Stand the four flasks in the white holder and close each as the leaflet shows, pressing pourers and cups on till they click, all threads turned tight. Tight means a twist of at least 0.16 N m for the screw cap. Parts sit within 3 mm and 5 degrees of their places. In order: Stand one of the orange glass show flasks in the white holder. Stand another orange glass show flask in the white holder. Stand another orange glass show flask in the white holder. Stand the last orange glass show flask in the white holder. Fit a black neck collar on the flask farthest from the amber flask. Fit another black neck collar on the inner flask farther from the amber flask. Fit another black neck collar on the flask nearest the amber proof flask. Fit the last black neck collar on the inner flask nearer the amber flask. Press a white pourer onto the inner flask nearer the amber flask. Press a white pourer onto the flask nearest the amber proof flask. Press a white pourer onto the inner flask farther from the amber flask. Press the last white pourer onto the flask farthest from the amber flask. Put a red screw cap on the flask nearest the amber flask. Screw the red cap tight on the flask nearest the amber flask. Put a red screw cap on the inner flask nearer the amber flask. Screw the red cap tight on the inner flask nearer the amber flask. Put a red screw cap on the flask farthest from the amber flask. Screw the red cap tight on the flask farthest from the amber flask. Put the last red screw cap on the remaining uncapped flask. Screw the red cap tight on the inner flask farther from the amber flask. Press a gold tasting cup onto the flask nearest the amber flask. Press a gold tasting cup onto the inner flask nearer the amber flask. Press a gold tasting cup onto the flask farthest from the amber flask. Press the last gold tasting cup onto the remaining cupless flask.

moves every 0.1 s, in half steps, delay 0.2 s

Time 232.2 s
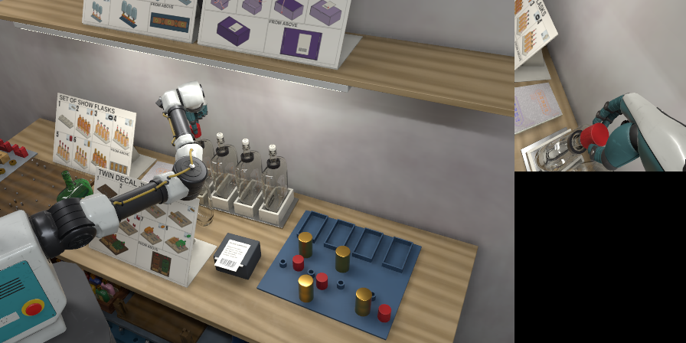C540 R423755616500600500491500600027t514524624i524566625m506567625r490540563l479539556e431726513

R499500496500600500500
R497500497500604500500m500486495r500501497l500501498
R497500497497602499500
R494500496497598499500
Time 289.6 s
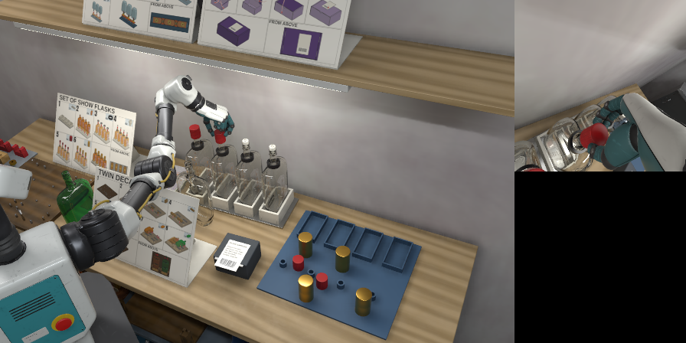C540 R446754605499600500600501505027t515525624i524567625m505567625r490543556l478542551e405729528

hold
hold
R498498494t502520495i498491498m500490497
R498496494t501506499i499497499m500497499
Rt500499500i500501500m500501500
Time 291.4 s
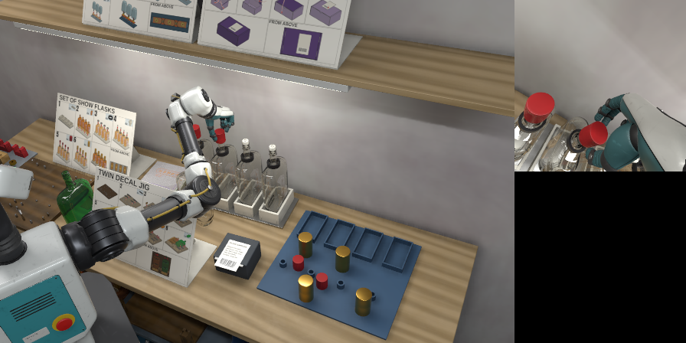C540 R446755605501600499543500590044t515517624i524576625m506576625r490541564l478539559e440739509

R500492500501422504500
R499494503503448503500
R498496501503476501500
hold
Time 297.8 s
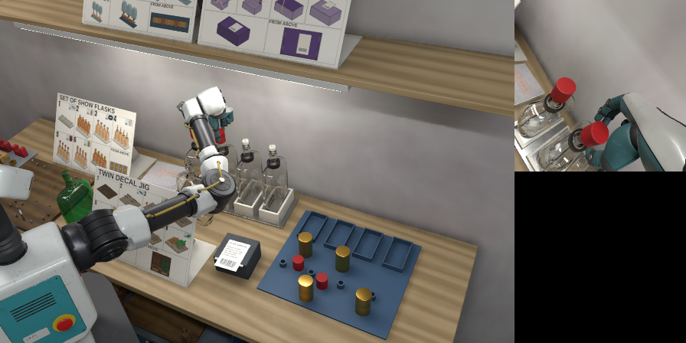C540 R445755605501600499496501600044t515517624i524575625m506576625r490541566l478539559e450729504

hold
R500496496
hold
Rt500505500i500496500m501495500
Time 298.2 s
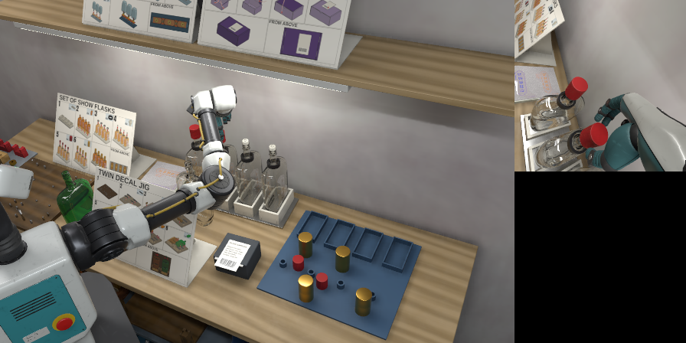C540 R445754605500600500470500596044t515517624i524575625m506576625r490541566l478539559e449728505

hold
Ri500496500m500495500
Rt500504500i500496500m500495500
Ri500496500m500495500
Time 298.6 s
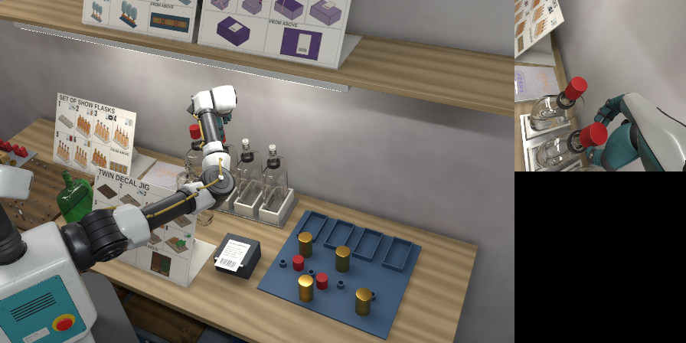C540 R446754605500600500471500596037t515520624i524573625m507573625r490541566l478539559e449728505

Rt500504500i500496500m500499500
Rt500501500i499500500m500499500
Rt501513497i499496499m500494498r500500499l501500499
Rt501520495i499491498m499489496r500500497l501501497
hold
R499496496t501519495i499490498m500489496r500500497l501500497
Rr499500497l500500498
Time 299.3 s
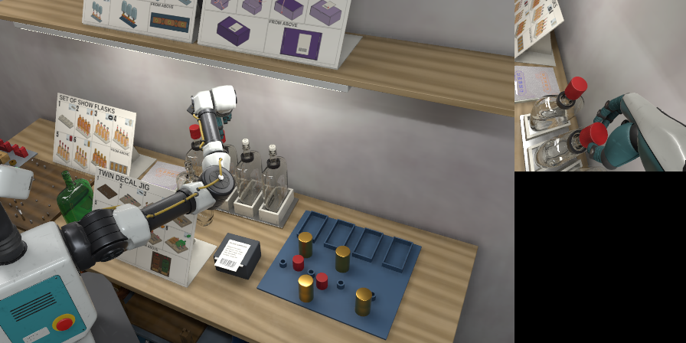C540 R446754605500600500471500596028t515525624i524569625m506568625r491541564l479540557e449728505

Rl500500498
R499500496r500500497l500500498
R499502496500510500500
R499502496500538500500t501520494r500501497l500501498
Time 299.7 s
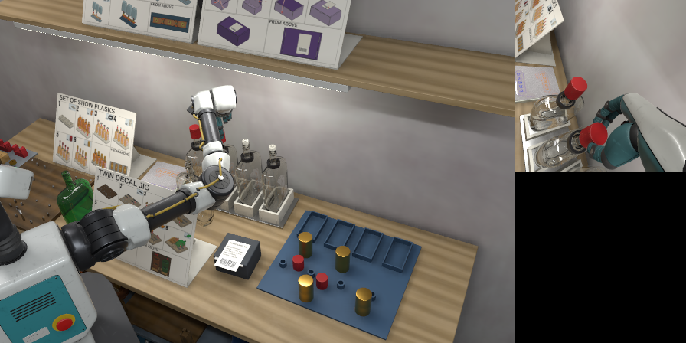C540 R446754605500600500471500596028t515525624i524568625m507568625r490540560l479540555e449728505

R499502496498564501500t502523493i498489497m499488496l500501498
R499502496500584500500t503526491i498487496m499486495
R499502496500596500500t504527491r500501498l500501499
R499502498500602500500l500501499
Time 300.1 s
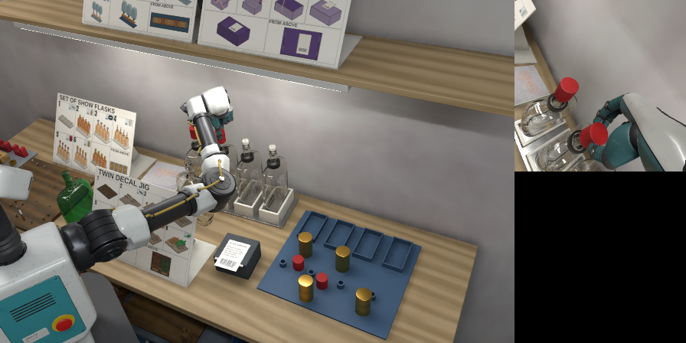C540 R446755605500600500500500600028t514525624i524568625m506568625r490541557l478541552e450729504

R497502499500608500500r500501499
R496502500497608499500
R495502498497606499500
R494502496497600499500
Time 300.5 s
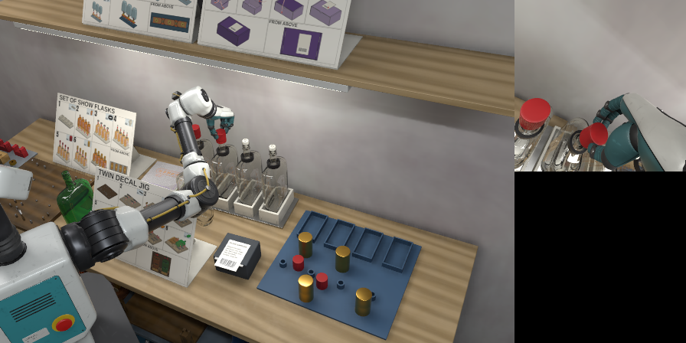C540 R446755605499600501565500576027t515525624i524568625m506568625r490542556l478542551e435741511

R496502495499582496500
R499502496499564496500
R500502496499556498500
R499502496500550500500
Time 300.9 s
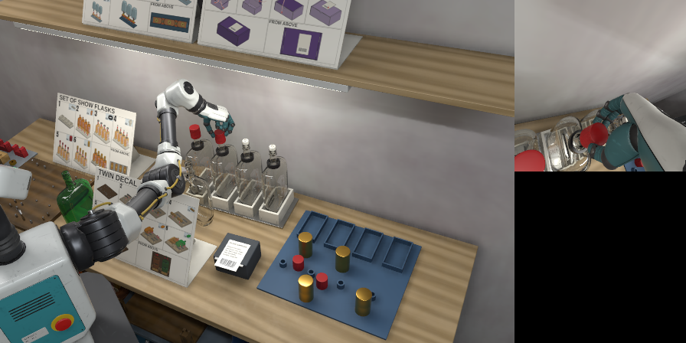C540 R446755606499600500597500524027t514525624i524567625m506568625r490542556l478542551e411737524

R498502494499532498500
R496500495499514498500
R500500496
hold
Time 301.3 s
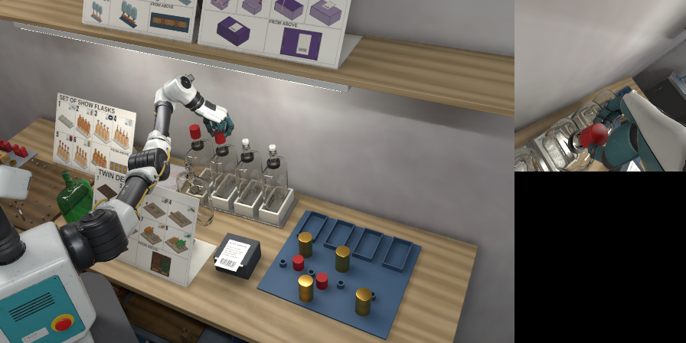C540 R445755605500600500600500496027t514525624i524567625m506568625r490542556l478542551e402725529

hold
R498498494t504525492i498489497m500488496r500501500
R498496494t502512498i499495499m500494499
Rt500499500i500501500m500501500r500499500
R500496496500498500500t500497500i500502500m500502500r500499500
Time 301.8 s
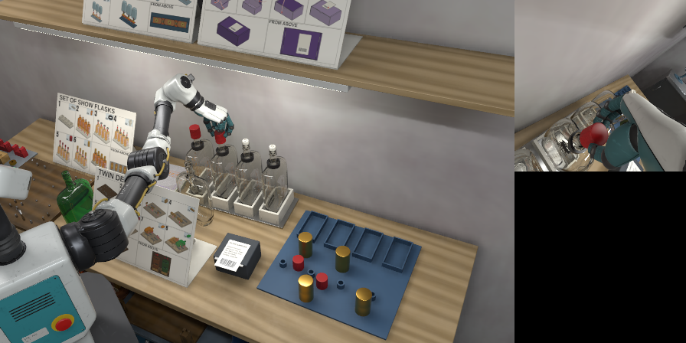C540 R445755606500600500600500496027t514525624i524568625m506568625r490542556l478542551e402725529

R500496496500480500500t500496500i500504500m500504500
R500496496500462500500t501494500i500508500m500507500r500499502l500499501
R500496494500450500500i500506500r500499506l501498505
R500494494501448502500t501497500i500503500l500499504
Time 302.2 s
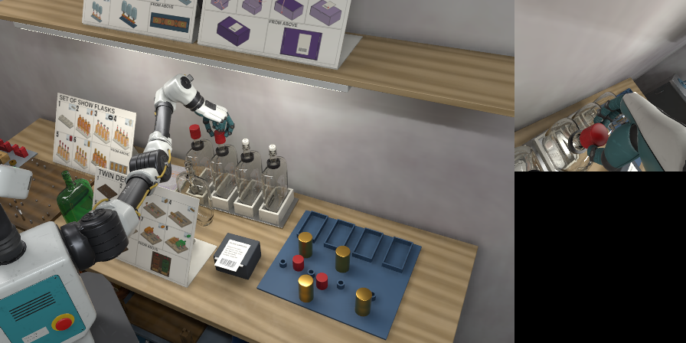C540 R445755606500600500600500504035t514521624i524571625m506571626r490542556l478542551e403727529

R500496494501432502500m500501500l500499503
R500496496502412499500r500500502l500500502
R501494497502400499500r500500502
R500494496501396502500l501500502
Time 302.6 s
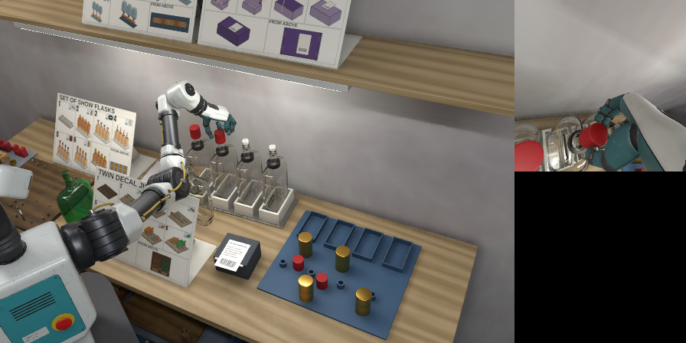C540 R446755605500600500585500553044t515517624i524576625m506576625r490541562l478540556e420742519

R499494496501394502500t500501500r500500502
R497494497501394502500r500500502l500500502
R497492497501400502500
R497492499501408504500
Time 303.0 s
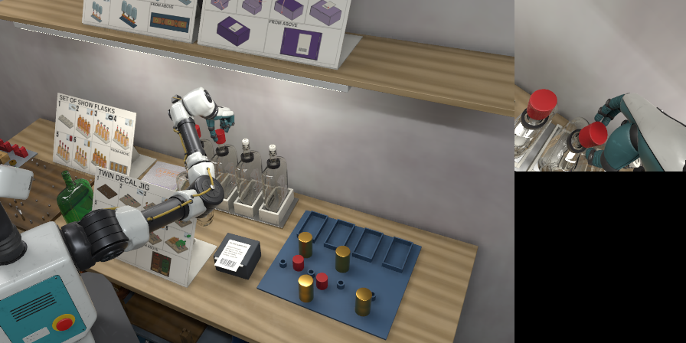C540 R446755605501600499537500593043t515518624i524576625m506576625r490541564l479540558e440739509

R500492500501418504500l500500501
R500494500501444504500
R499496498501474502500l501499501
hold
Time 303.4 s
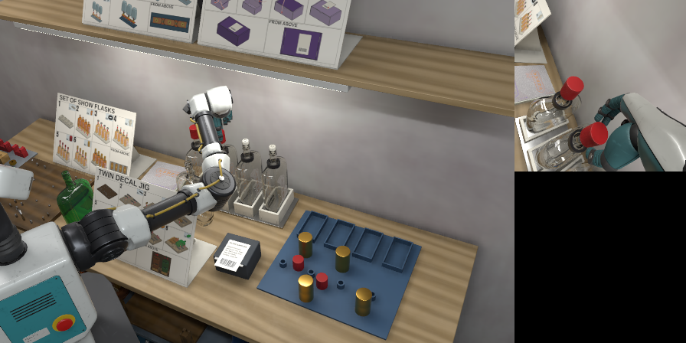C540 R446754605500600500474500596043t515518624i524576625m506576625r490541565l478540559e449728505

hold
R499496496
hold
hold
hold
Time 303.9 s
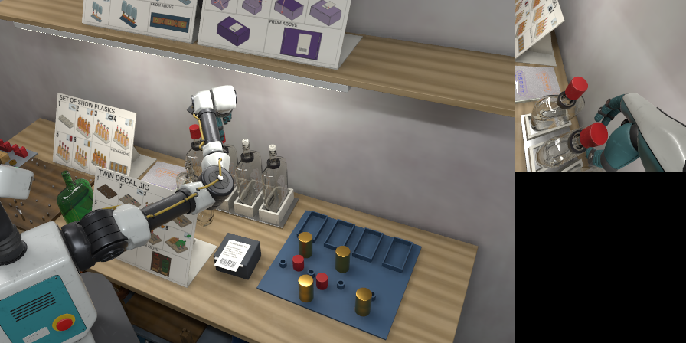C540 R446755605500600500471500596043t515518624i524576625m506576625r490541565l479539560e448728506

Rt500504500i500497500m500496500
Rt500505500i500496500m500495500
Rt500505500i500496500m500495500
Rt500504500i500496500m500495500
Rt500504500i500496500m500495500
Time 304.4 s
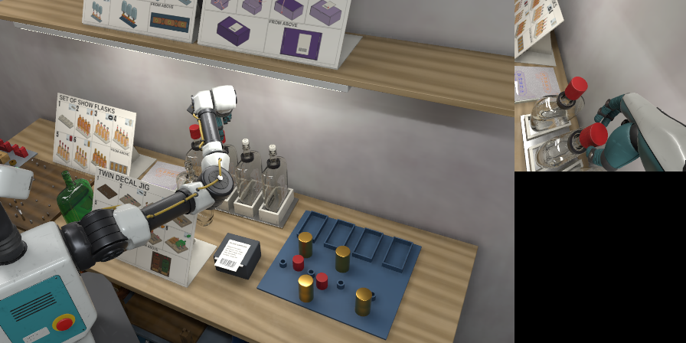C540 R446755605500600500471500596037t515521624i524573625m506573625r490541565l479539560e448729506

Rt500499500i500496500m500495500
Rt500503499i500499500m500498499
Rt501515496i499495498m500494497r500500499l500501498
Rt502526492i499491497m500490495r500500497l500500497
Rt503529491i498487497m500487495
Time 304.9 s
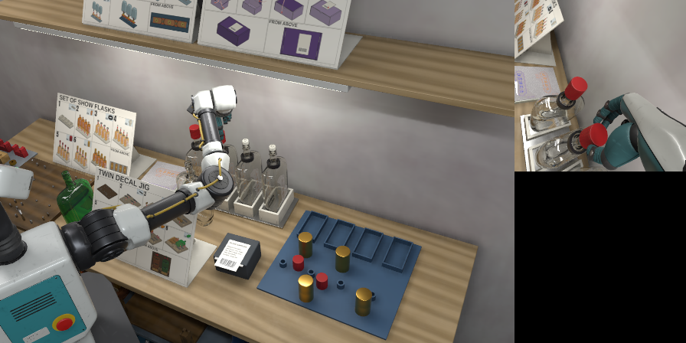C540 R446755606500600500471500596031t515523624i524569625m506568626r490541565l479539560e448729506

Rt503527491r500500497l501500497
Rr499500497
Rm499487495l501501498
R499498496i499487496r500500497l500500498
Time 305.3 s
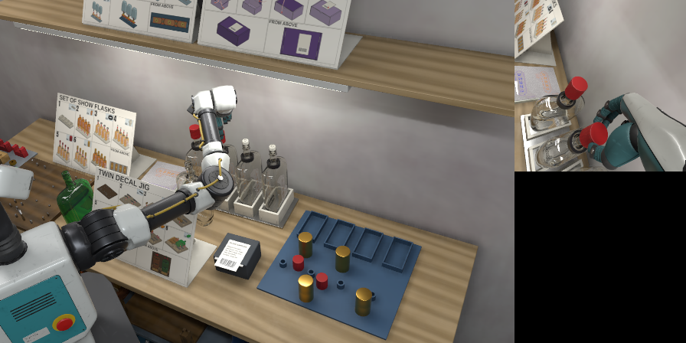C540 R446755605500600500471500596028t515526624i523569625m507568625r491541562l479539556e448729506

R499500496502502499500
R499502496500526500500r500501497l500500498
R499502496500556500500
R499502496500578500500
R499502496500590500500r500501498l500501499
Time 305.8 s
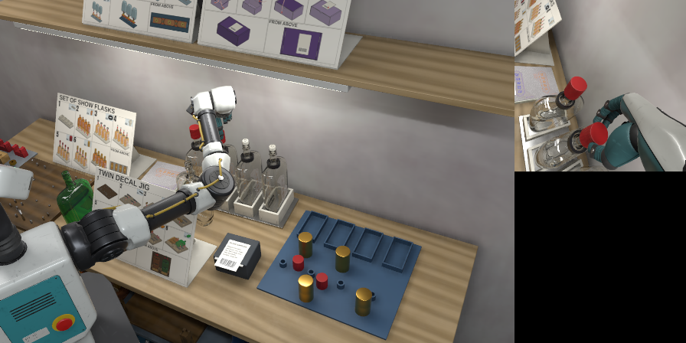C540 R446755605500600500482500598027t515526624i524569625m506568625r490541558l479540553e450728504

R499502498500600500500
R497502499500606500500
R496502500499608498500r499501499l500501499
R495502498497606499500
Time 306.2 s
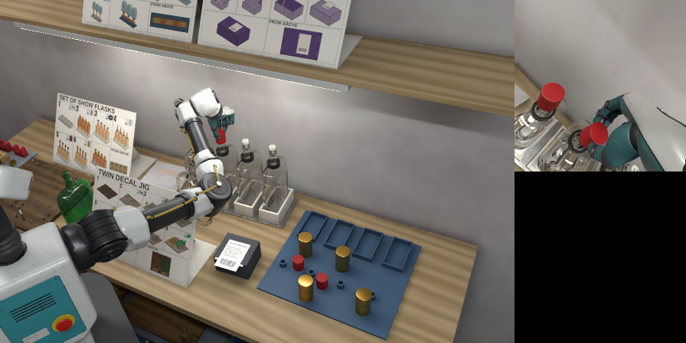C540 R446755605499600500535500594027t515526624i524569625m506568625r490542556l478540552e444736506

R495502498497606499500
R494502496497590499500
R494502496497570499500
R499502496499556498500
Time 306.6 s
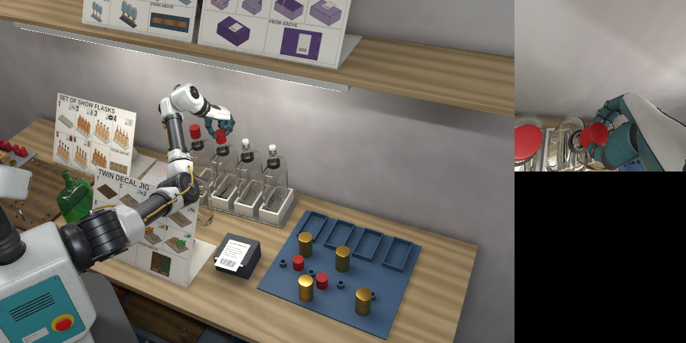C540 R446755605499600501588501547027t515526624i524568625m506568625r490543556l478541551e418741520

R499500496499554498500
R496500495499540498500
hold
R498500494500506500500
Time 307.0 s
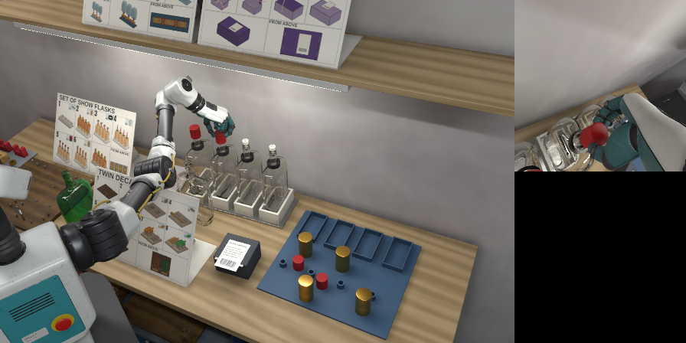C540 R446755605499600501600500504027t514526624i524568625m506568625r490543556l478541551e404729528

hold
hold
R499498496t503519495i498491498m500491497
R499494496t501506499i499497499m500497499
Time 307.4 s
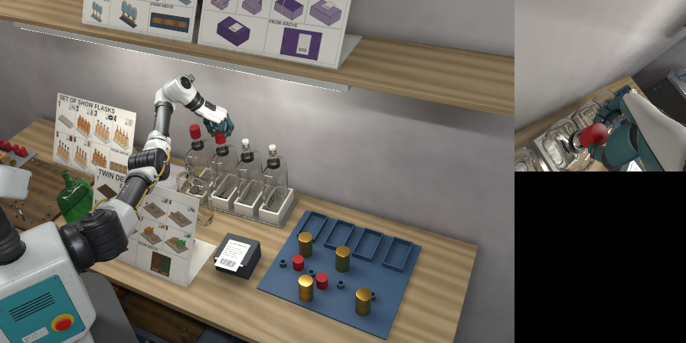C540 R445755605500600501600500495027t514526624i524568625m506568625r490543556l478541551e402725529

Rt500499500i500501500m500501500
R498496494500496500500t500497500i501503500m500503500
R498496494500480500500t500495500i501505500m500506500
R500496494500462500500t501494500i500507500m500507500r500499502l501498503
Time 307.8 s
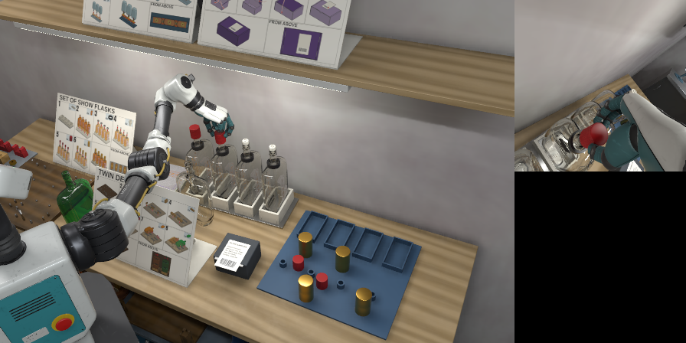C540 R446755606500600500600500495030t514524624i524569625m506568625r490543556l478541551e402725529

R500496494500452500500i499504500m500505500r500498506l501498506
R500496494500446500500t501498500r500499504l500499504
R500496496500432500500r500499506l500500502
R501496497500412500500r500499505l500500502
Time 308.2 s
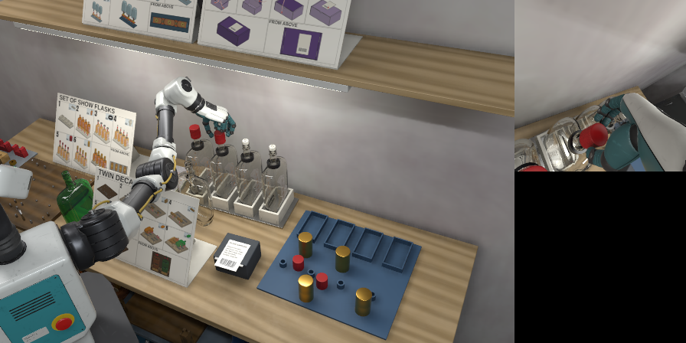C540 R446755605500600500599500517043t515518624i524576625m506576625r490541558l478540554e408735526

R499494498500400500500
R499494496501396502500
R498494494501396502500r500500501l501500502
R498494494501396502500
